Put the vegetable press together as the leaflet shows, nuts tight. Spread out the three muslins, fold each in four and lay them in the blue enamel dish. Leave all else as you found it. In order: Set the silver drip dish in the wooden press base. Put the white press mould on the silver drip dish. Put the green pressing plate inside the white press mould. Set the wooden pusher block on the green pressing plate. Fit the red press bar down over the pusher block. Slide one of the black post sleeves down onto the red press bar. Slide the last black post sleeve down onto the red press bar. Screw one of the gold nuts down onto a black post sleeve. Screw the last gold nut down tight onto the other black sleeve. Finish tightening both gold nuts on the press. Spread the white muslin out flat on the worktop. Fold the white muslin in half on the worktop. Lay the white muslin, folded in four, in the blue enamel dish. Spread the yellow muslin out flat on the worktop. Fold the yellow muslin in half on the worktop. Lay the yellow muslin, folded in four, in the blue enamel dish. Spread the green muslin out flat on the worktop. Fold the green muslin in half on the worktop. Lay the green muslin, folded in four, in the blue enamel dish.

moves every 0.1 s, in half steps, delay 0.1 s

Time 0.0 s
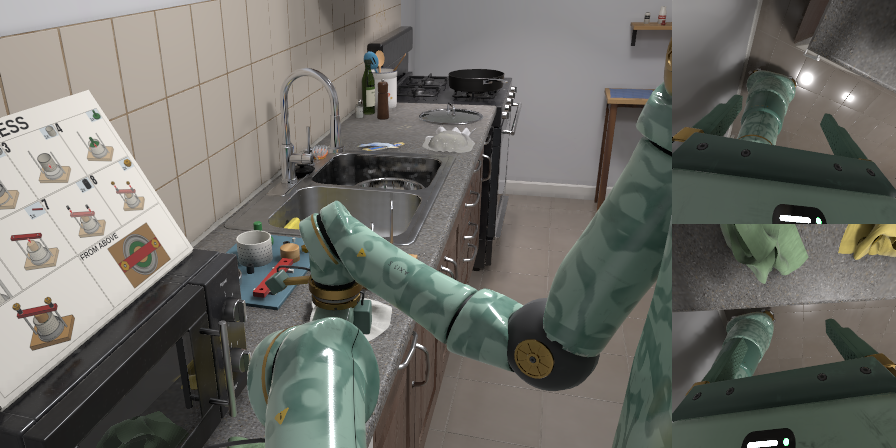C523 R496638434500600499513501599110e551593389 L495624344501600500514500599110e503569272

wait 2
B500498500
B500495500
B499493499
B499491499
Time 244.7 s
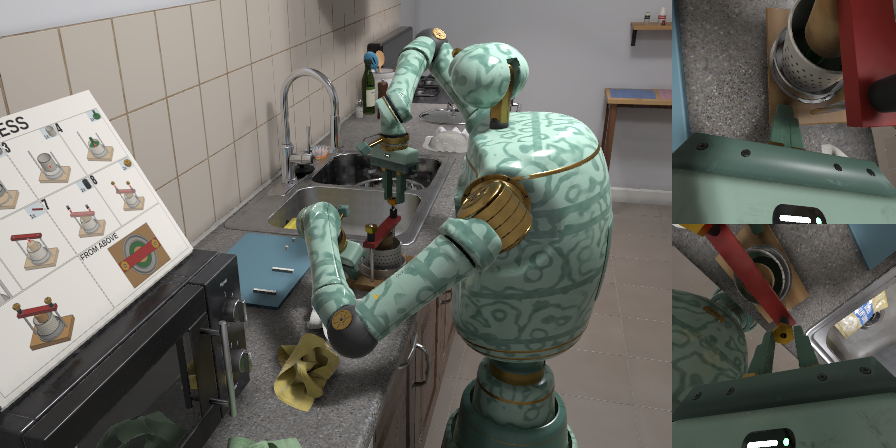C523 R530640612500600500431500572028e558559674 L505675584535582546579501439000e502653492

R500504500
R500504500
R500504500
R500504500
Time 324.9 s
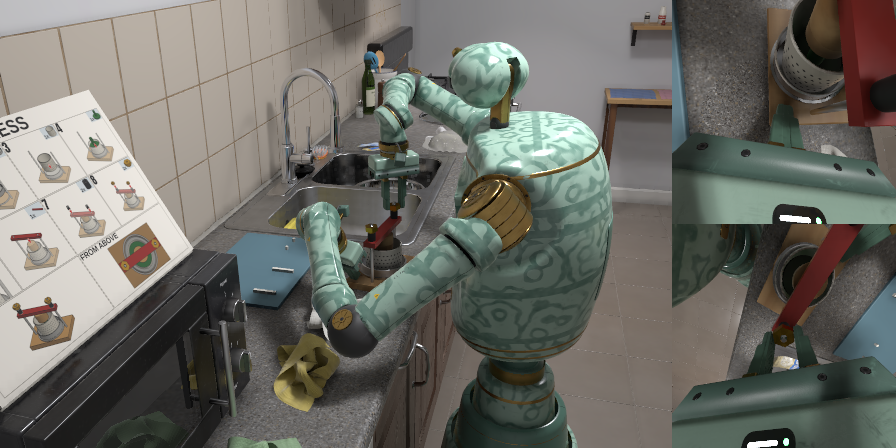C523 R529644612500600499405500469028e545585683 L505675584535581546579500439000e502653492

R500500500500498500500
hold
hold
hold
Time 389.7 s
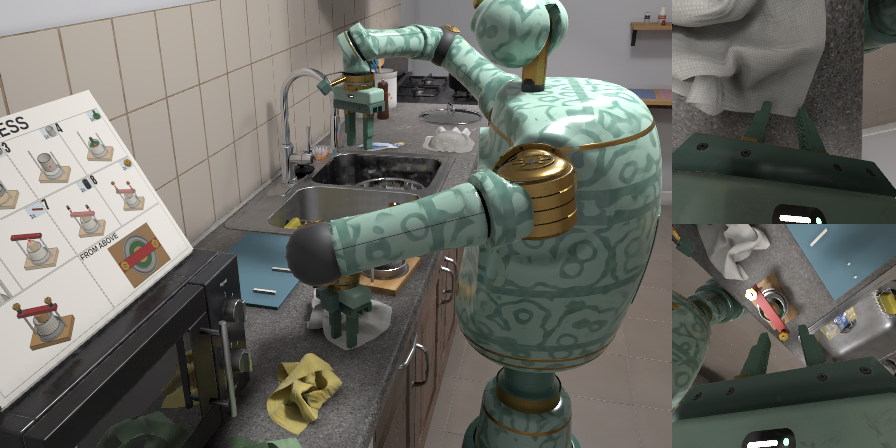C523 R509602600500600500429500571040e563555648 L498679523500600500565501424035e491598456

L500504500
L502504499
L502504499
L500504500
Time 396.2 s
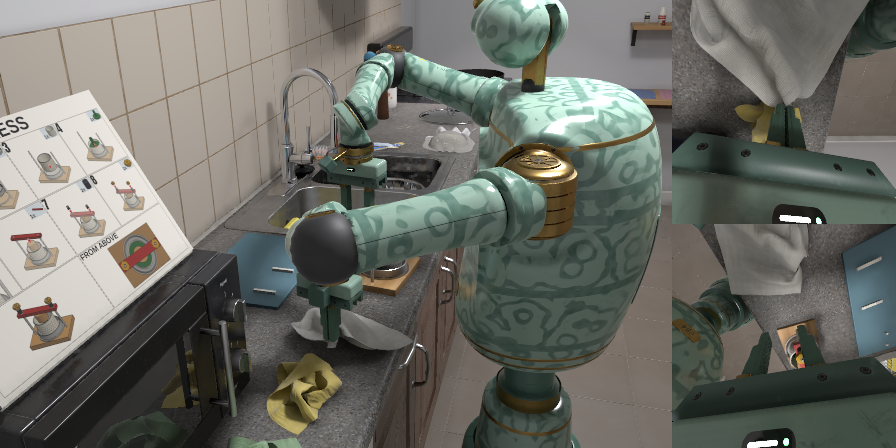C523 R507630555500600500412500547037e529562624 L492663501500600501586500449002e494585433

R507538478500494500500 L493496475500492500500
R504528482498496501500 L495498483500494500500
R504516491 L497498490
hold
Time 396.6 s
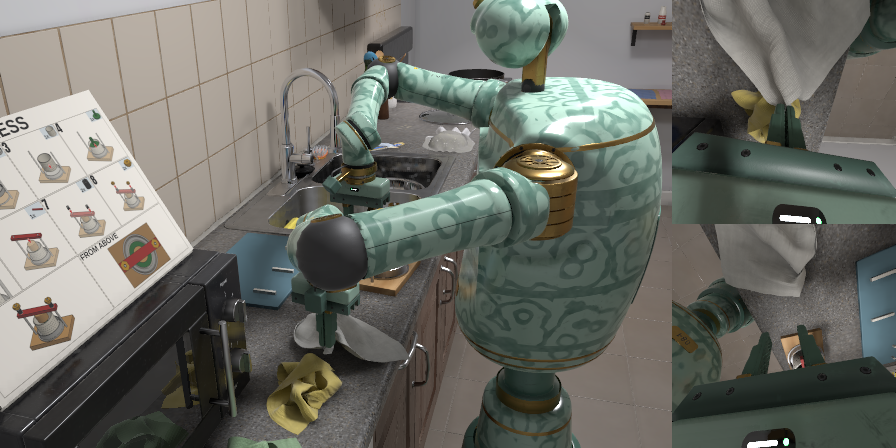C523 R508637550500600500410500543037e525568620 L491663495500600500589500454002e497584427

hold
hold
hold
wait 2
R502506493500502500500 L495500503
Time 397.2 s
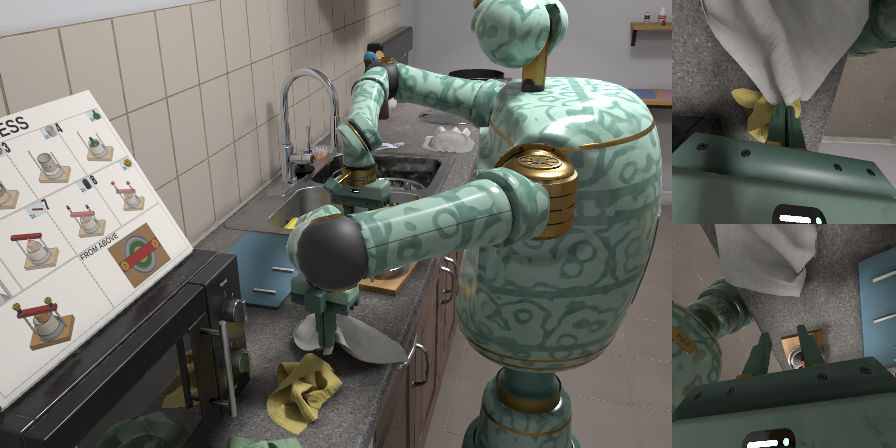C523 R508637550500600500410500543037e525568620 L491662496500600500589500454002e497584427

R505514486500506500500 L490502509500502500500
R505522480502512499500 L483502513500506500500
R506528476500514500500 L477502516501508502500
R507532471500514500500 L474502519501508502500
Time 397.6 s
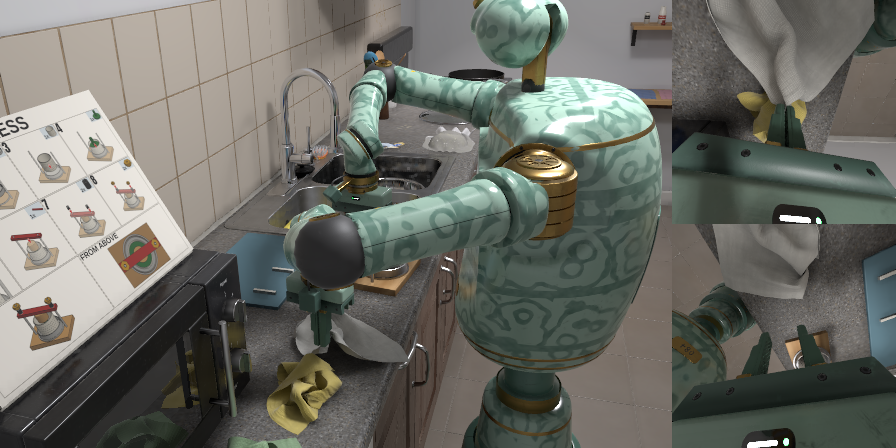C523 R509641547500600500413500549037e523569617 L488663498500600500587500451002e496585429

R509532471500516500500 L475504521500508500500
R509532471500516500500 L475502521500508500500
R509532471500516500500 L474502519501508502500
R507532471501516502500 L476502519502506501500
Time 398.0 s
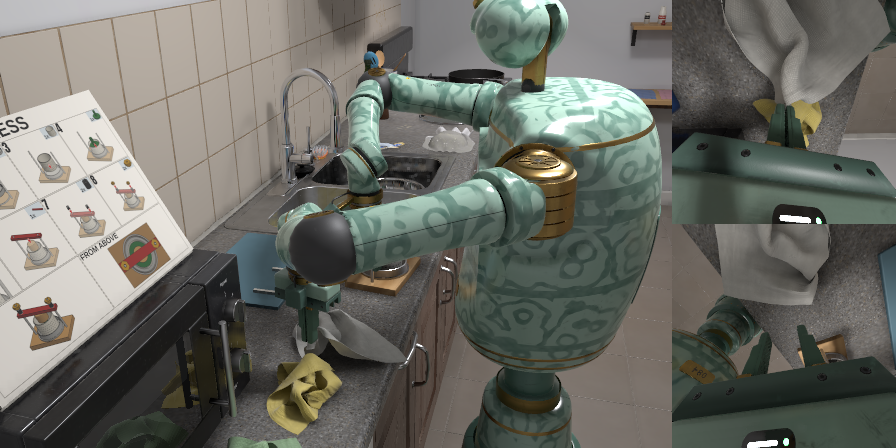C523 R510648541501600500419500558037e520573611 L482664502500600500584500446002e494586434

R507532471501516502500 L476504519502506499500
R509530471500514500500 L476504519500508500500
R507530473500514500500 L476502519500508500500
R507524478498512501500 L479500516501506502500
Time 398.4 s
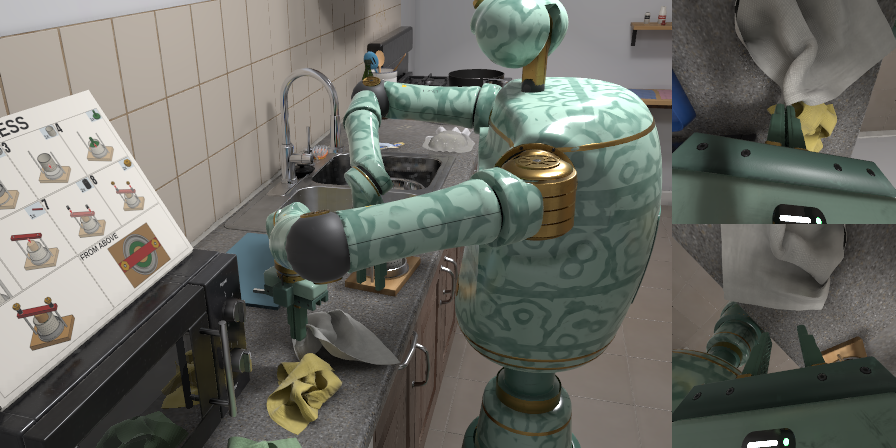C523 R512656534500600501427499568037e516577602 L476665506500600500581500441002e492587439

R506518482498510501500e495520489 L487500512501504502500
L493500506
R501502498
hold
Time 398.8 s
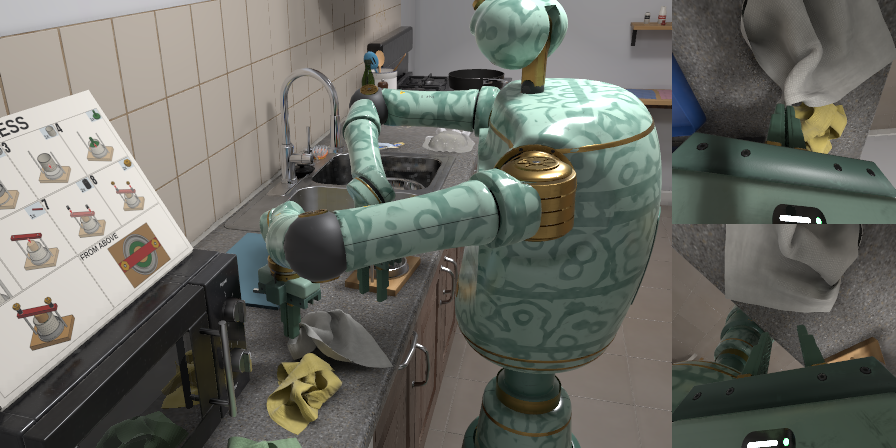C523 R513658532500600500430500571037e516580600 L474665508499600501579501439002e492588441

L502500499
hold
hold
R501500502
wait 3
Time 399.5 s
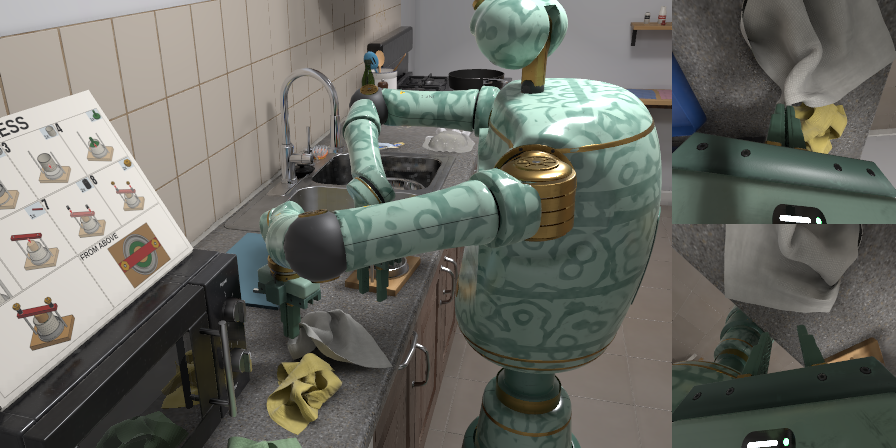C523 R513659532500600500430500571037e516580601 L474665508499600501580501439002e492588441

R503502489500504500500
R506506474500510500500
R508512459502518499500
R511518447502522499500
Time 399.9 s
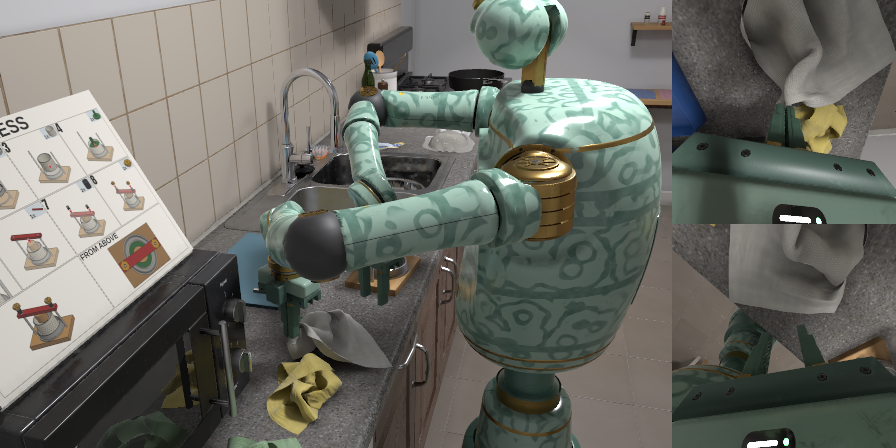C523 R514660527500600501435500576037e514580595 L474665508499600501580501439002e492588441

R513526445500524500500
R511532447498528501500
R509536454498528501500
R507540457500528500500
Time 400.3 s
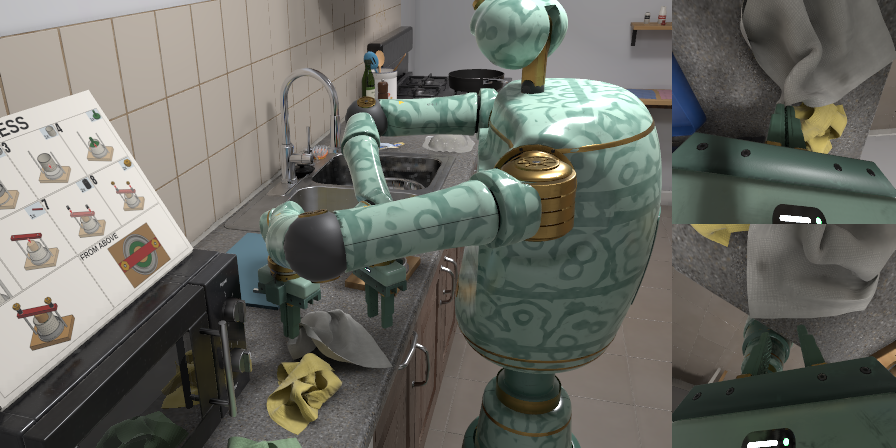C523 R516666517501600500449500586037e513583586 L474665508499600501580501439002e492588441

R506546461501526502500
R505548470501520502500
R503542481498514501500
R501532489498508501500
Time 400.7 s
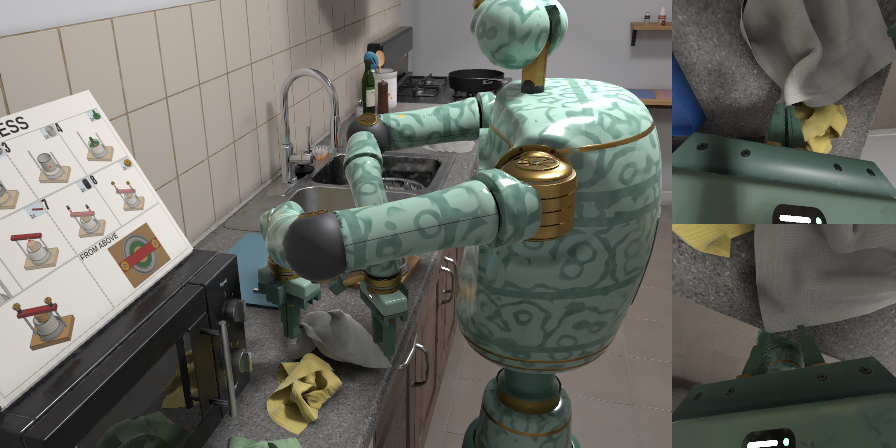C523 R517677509500600501466499594037e514591575 L474665508499600501580501439002e492588441

R501518496
hold
R500500500500500500500
hold
hold
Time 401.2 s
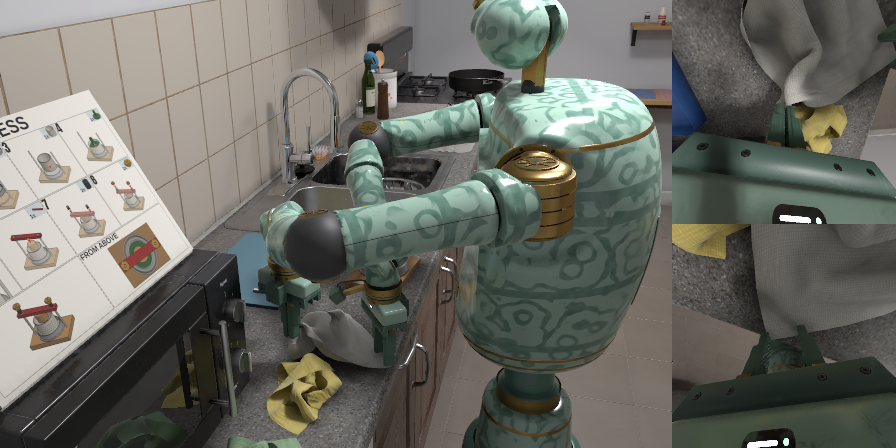C523 R517679508500600500467500594037e514593574 L474665508499600501580501439002e492588441

hold
R502500499
R502502499
R502504499
R500506500
hold
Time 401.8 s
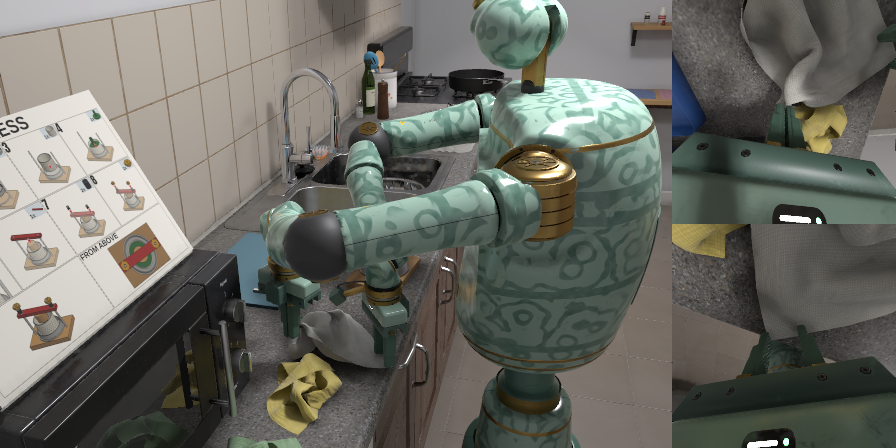C523 R517680508500600500467500594037e514593574 L474665508499600501580501439002e492588441

R501504502
R501504502500500500497
R500506500500500500509
hold
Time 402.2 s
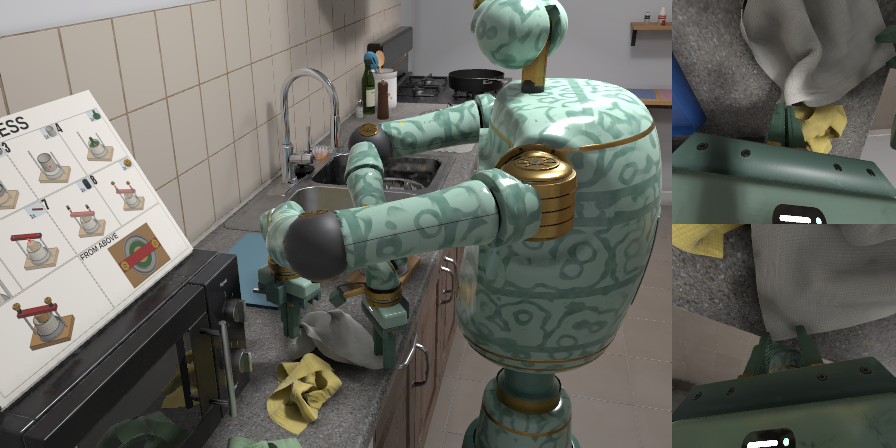C523 R517680508500600500467500594036e514594574 L474665508499600501580501439002e492588441

hold
R502504501
R502504501500500500492
hold
hold
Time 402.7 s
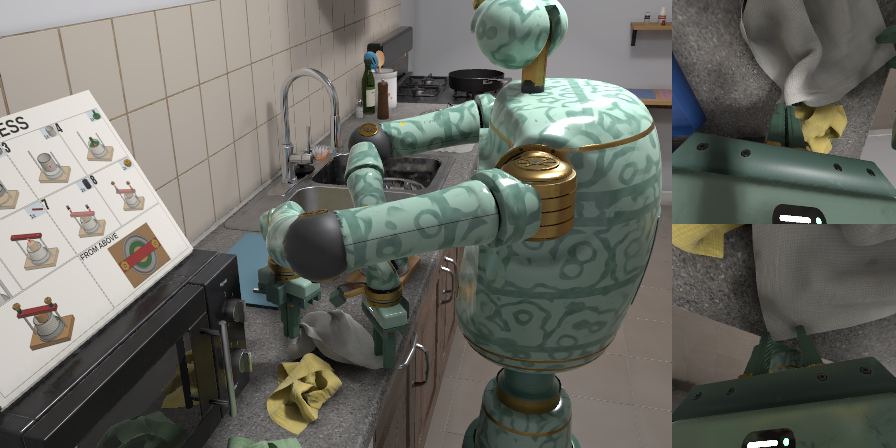C523 R517680508500600500467500594029e514594574 L474665508499600501580501439002e492588441

hold
R500504500500500500496
hold
R501504502499500498493
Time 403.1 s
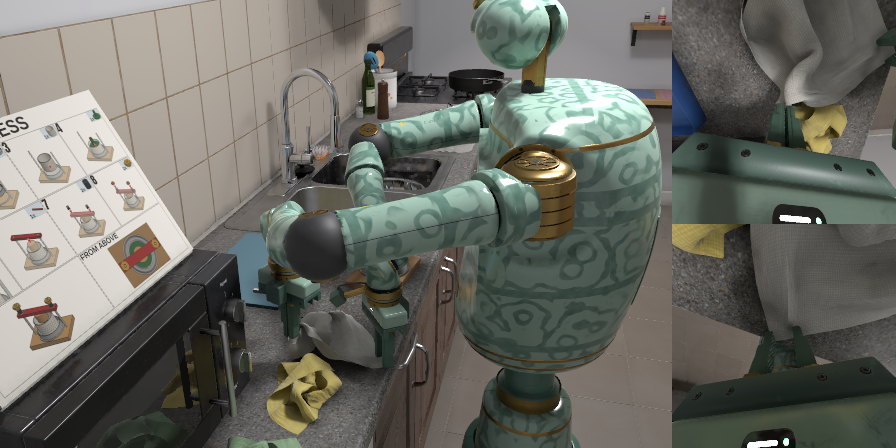C523 R517680508500600500467500594025e514594574 L474665508499600501580501439002e492588441

hold
R502504499500502500494
hold
R502504499502500499495
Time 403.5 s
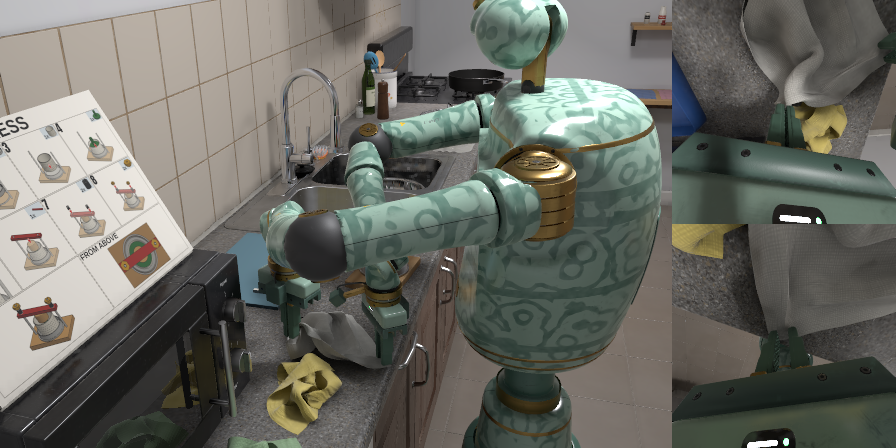C523 R517680508500600500467500595014e514594574 L474665508499600501580501439002e492588441

hold
R501504502500500500494
R501504502500500500494
R501504502500500500495
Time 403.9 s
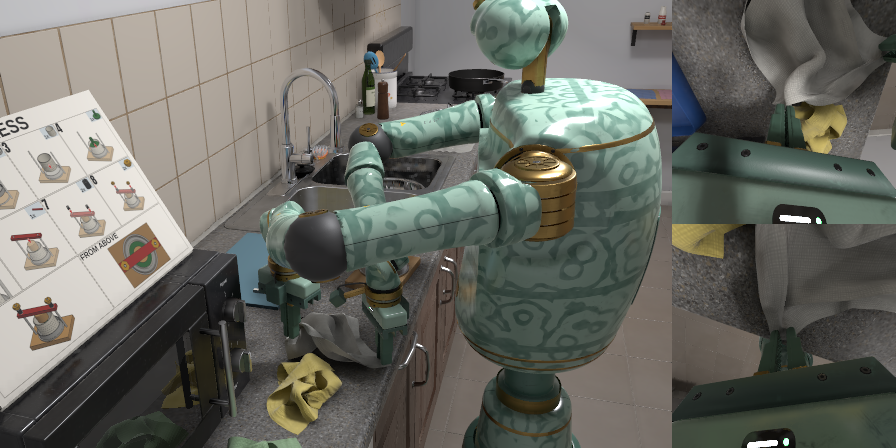C523 R517680508500600500467500594010e514594574 L474665508499600501580501439002e492588441

R501506502500500500495
hold
R501504502
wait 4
R502492506500498500500 L498492501499504498500
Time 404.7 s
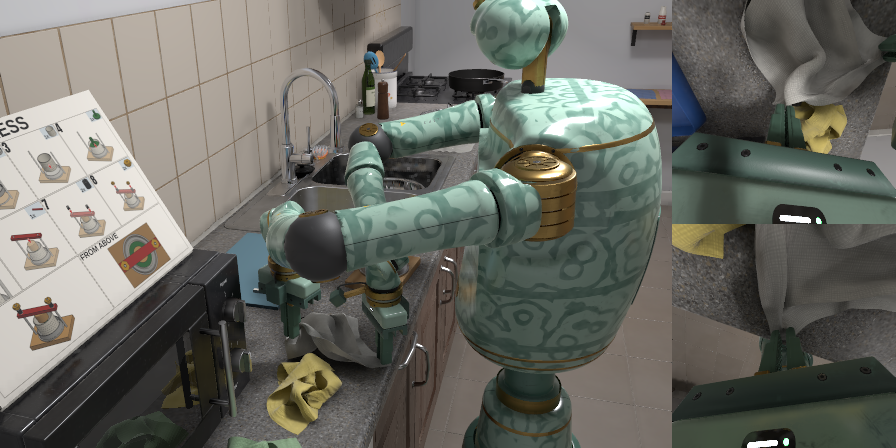C523 R517680508500600500467500594008e514594574 L474665508499600501580501439002e492588441

R502478514500496500500 L494484502498506499500
R500458523499492498500 L490476503498510501500
R499446529499490498500 L490470503498512501500
R495442535500490500500 L489466505
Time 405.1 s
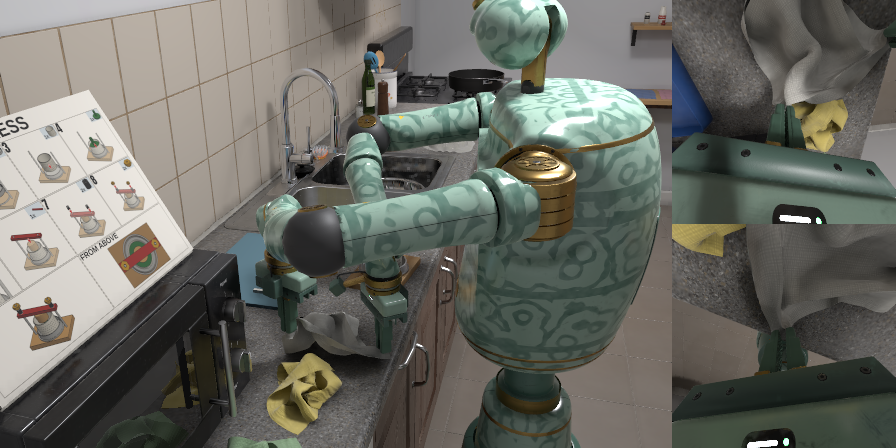C523 R516674512500600500463500593008e514590577 L473661508500600500576500435002e491586442

R493444537502490499500 L491466506499500498500
R492448541502488499500 L492468508
R489452544500488500500 L492468508500498500500
R487454545500490500500 L493468512
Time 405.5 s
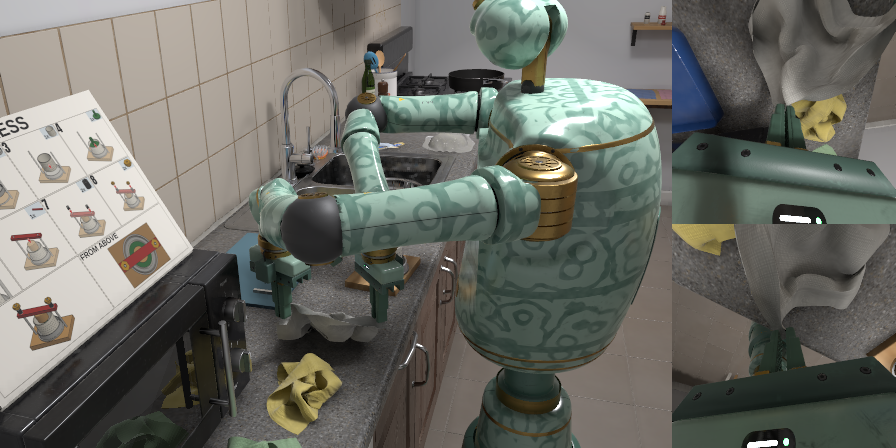C523 R514662521500600500455500589008e514579589 L470654510501600500575499434002e491582443

R485454547502490499500 L493466514500498500500
R481456546502490499500 L495468514500498500500
R479458547500490500500 L496468516500496500500
R480460549500490500500 L494470516
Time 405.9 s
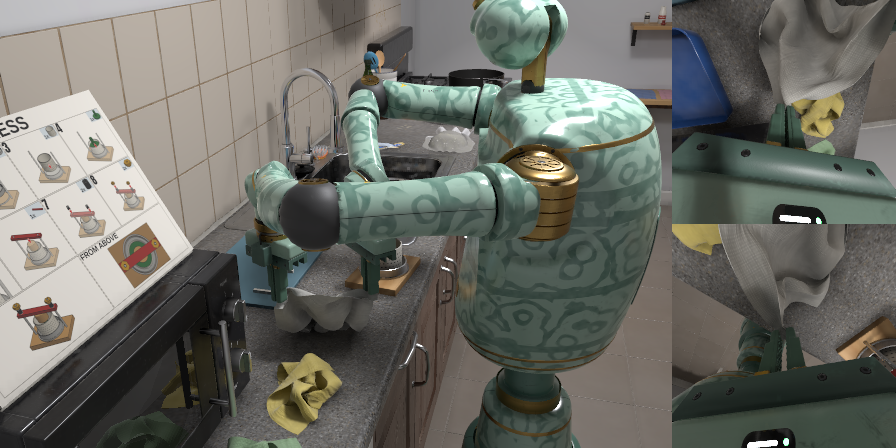C523 R510652531500600500448500586008e516573600 L469647513501600500577499436002e490578446

R480460549500488500500 L492470519500498500500
R478462549500490500500 L494470518
R474464550502488499500 L492470517501498502500
R471464549502486501500 L491472519503496503500
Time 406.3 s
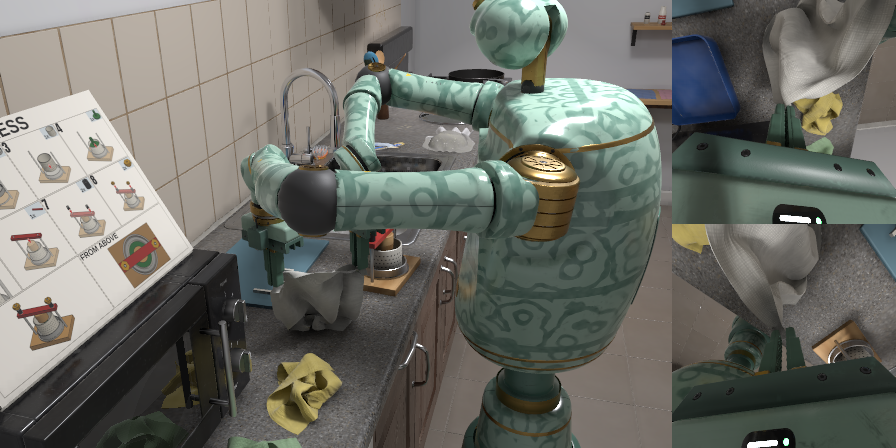C523 R506645541500600500442500582008e519569608 L467641516501600500577499437002e490575449

R471464549503484503500 L489474520503492505500
R469466549505482505500 L489472520504492507500
R466468550508480506500 L487472522506492509500
R461470549508478508500 L487474522506492509500
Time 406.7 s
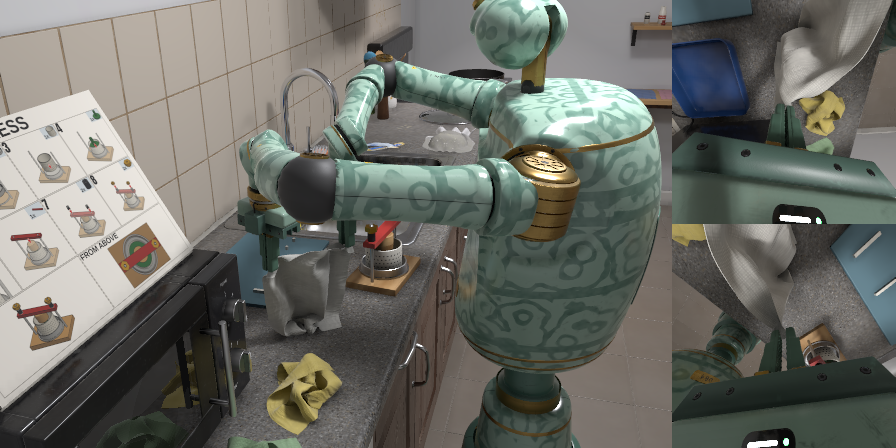C523 R499638551497600502432496573008e524566616 L465636521496600502580504441002e490572451

R461472547506478509500 L487476522504492507500
R459472548506480507500 L485476522504492507500
R459472548506480507500 L486476524506492507500
R458474546506480509500 L484476525506492507500
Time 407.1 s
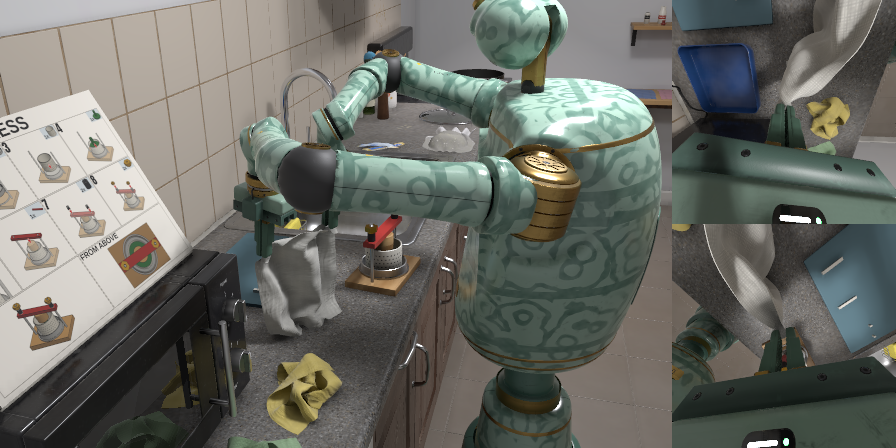C523 R491632562492599506422490562008e527564622 L461631525491599505583511446002e490569454

R458476544506480509500 L485478522506494507500
R464482536505484505500 L489482520504494507500
R472488528505488505500 L491488515503496505500
R487494514503494503500 L496494507
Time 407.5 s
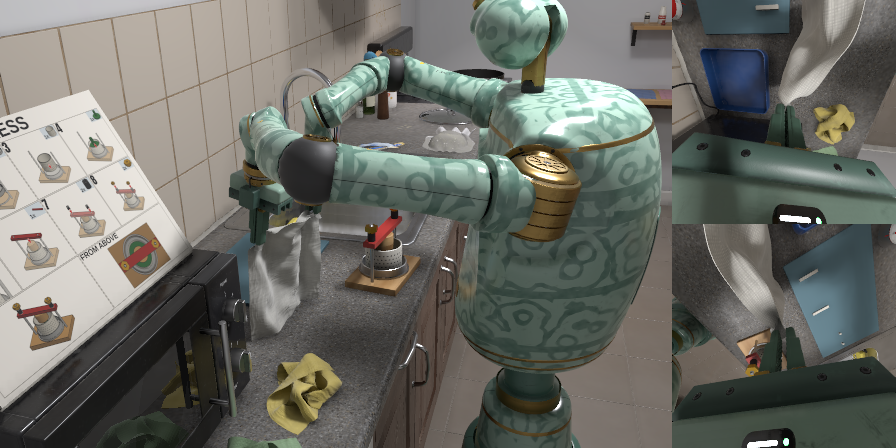C523 R482627570486599508415484550008e530565626 L458627530486599508585516450002e490568457

R497496503
L502498499
hold
hold
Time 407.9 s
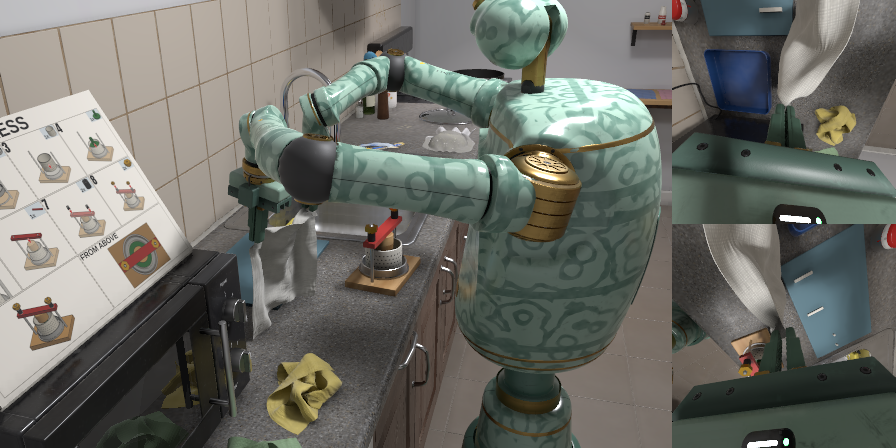C523 R481627571485598509414483549008e530565626 L458626531486599509585517450002e490567458

hold
hold
L502498499500498500500
hold
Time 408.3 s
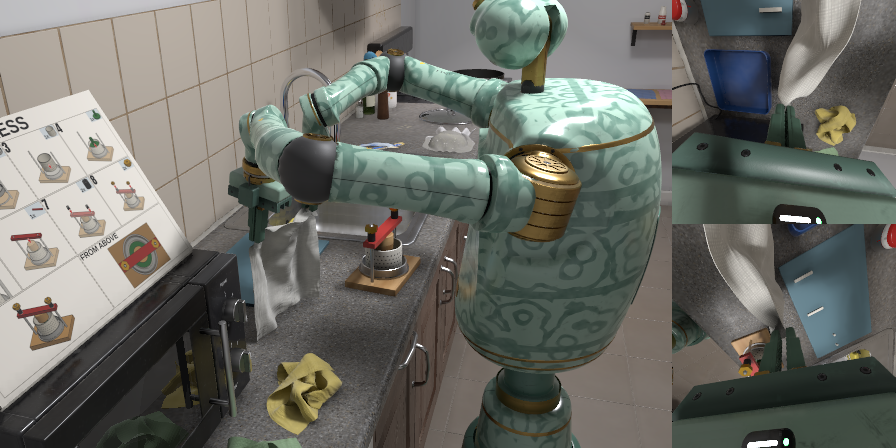C523 R481627571485598509414483549008e530565626 L458626531486599508585517451002e490567458

hold
L500500500
hold
hold
